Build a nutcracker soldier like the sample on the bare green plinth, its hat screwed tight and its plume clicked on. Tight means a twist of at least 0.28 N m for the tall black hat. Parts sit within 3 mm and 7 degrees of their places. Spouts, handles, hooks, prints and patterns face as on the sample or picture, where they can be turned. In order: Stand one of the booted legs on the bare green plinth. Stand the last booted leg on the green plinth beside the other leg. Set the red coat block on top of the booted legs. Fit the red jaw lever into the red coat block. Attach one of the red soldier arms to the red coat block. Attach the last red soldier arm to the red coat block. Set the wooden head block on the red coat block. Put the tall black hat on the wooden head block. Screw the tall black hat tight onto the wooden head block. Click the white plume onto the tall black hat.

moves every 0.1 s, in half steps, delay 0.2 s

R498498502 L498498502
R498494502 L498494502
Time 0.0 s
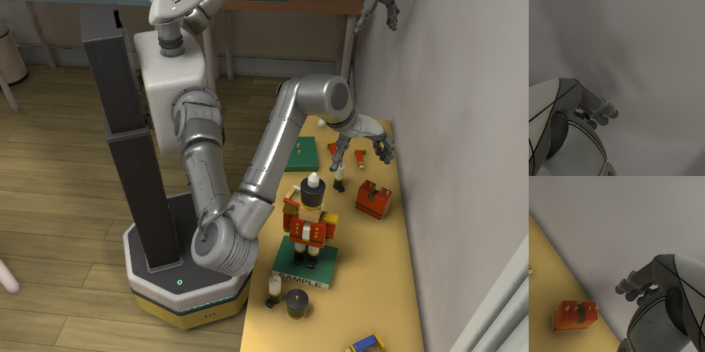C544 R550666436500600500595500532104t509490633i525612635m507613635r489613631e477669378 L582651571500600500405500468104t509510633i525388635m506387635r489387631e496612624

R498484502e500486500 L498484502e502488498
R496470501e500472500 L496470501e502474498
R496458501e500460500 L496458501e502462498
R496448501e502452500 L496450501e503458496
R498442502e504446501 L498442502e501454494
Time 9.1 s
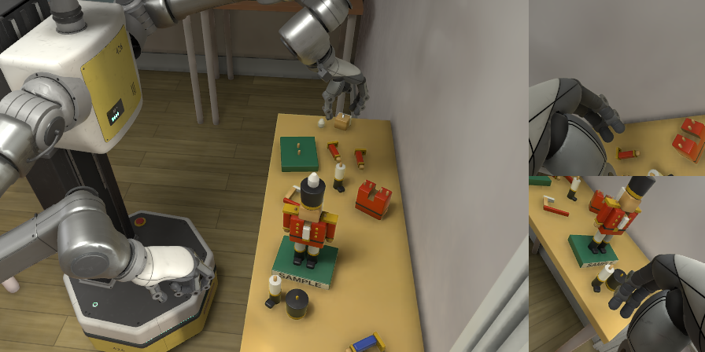C544 R460678359499600500592501539049t513519634i526584635m506583635r489544571e354651338 L543651460500600500410500456050t513482634i526415635m506417635r489457572e501601534

R594522550500470498500r500500501e619534498 L508568522500464500500t500499500i500502500m501500500r500500499e502524472
R594520550499470496500e623544507 L508568522500462500500r500500501e504532470
R590518547501472496500e617546516 L508568520500462500500m500497501
R587518544500474498500 L508568520500462500500r500500501e502542470
R574518538500478498500 L508568522500464500500e500534469
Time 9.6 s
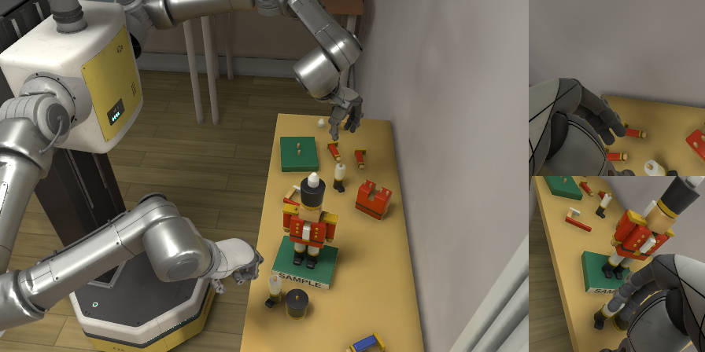C544 R484687371499600500577501563043t514521634i525581635m506581635r489543571e383655336 L546670465500600500431500428041t514477634i525420635m507420635r489457571e501606529

R559518532498482498500 L508564520500466500500
R536516522498490498500 L505558517500472500500
R518514512500494498500 L503550515500476500500
R505508505 L500538510500484500500
L499526506500492500500
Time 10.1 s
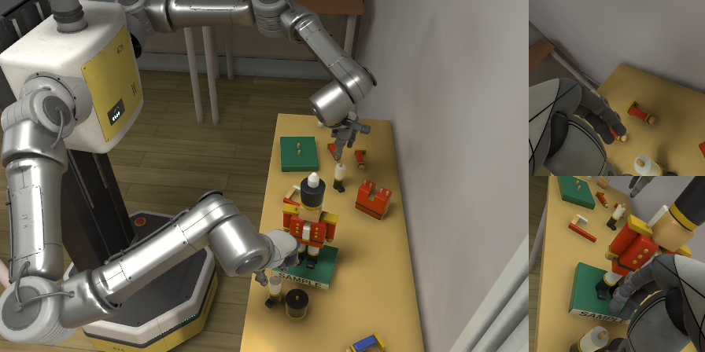C544 R502693380500600500564500576044t514521634i525581635m506581635r489544572e405663341 L549688470500600500457500410044t514479634i525419635m507419635r489457572e502616523

L499514504
hold
hold
hold
hold
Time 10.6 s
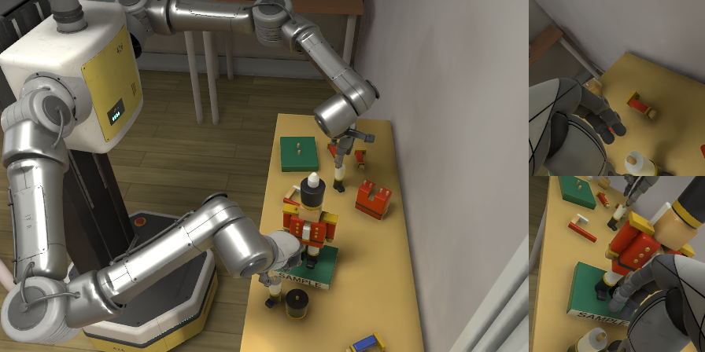C544 R503694380500600500564500577044t514521634i525581635m506581635r489544572e406664342 L549694471500600500464500407044t514479634i525419635m507419635r489457572e502621521

hold
R498496502 L495496503
R495496503
L497496504
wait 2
L500522502t500497500i500501500m500501500
L500546502t501496500i500504500m500504500
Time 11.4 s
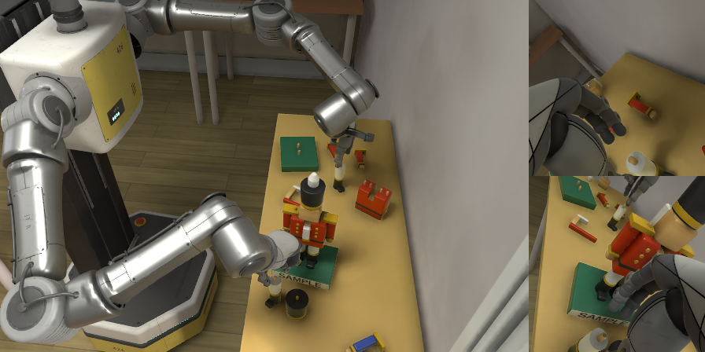C544 R502694380500600500564500577044t514521634i525581635m506581635r489544572e405664341 L549694471500600500464500407044t514479634i525419635m507419635r489457572e502621521

R500498502 L498556502t501494499i500502500m500502500r500500499
L500548502t500498500r500500499
L498534502498502498500t501497500i500503500m500503500r499500500
L497518504t500497500i500505500m500505500r500500501
L497506504t501496500m500505500
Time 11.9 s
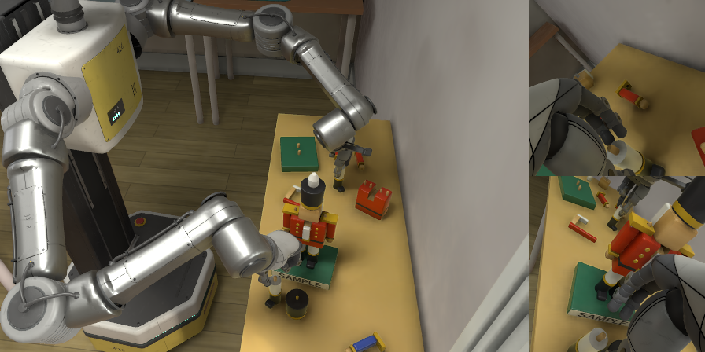C544 R503694380500600500564500577044t514521634i525581635m506581635r489544572e405664342 L549705471500600500464500407036t514474634i525422635m507422635r489457571e502627519

Lt501496500i500505500m500505500
Lt501496500i500505500m500505500
Lt501496500i500505500m500505500
Li500505500m500505500
Lt500501500i500503500m500501500
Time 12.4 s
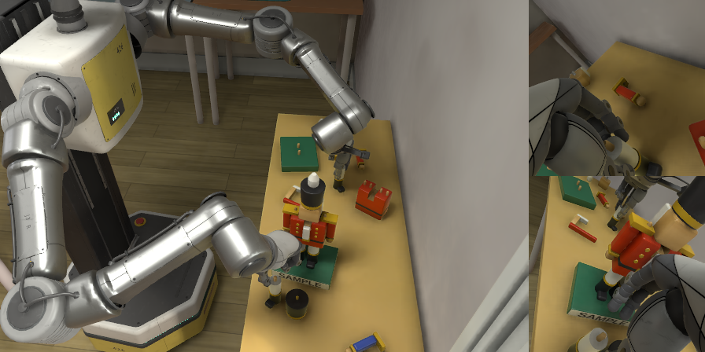C544 R503694380500600500564500577044t514521634i525581635m506581635r489544572e405664342 L549707471500600500463500407022t515469634i525430635m506430635r489457572e502629520

Lt500493498i500503499m500503498r500500499
Lt501485496i499505498m500506497r500500497
L500494502t502479493i498508497m500508496
L498488502t502481494r500500497
L497476504t502481494i499510497m500509497r500500497
